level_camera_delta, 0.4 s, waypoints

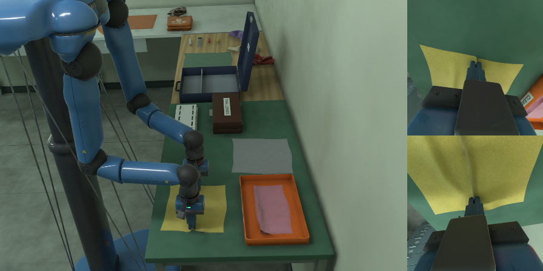R -91 1057 1003, 0 100 -1, 100 -1 -8, 2. L -75 1057 1204, 0 100 0, 100 0 -7, 2. Base. Camera 1070, -3 56 83, 100 5 0

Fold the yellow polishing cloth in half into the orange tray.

R500492500500500499501 L500492501500500499501 B500500500
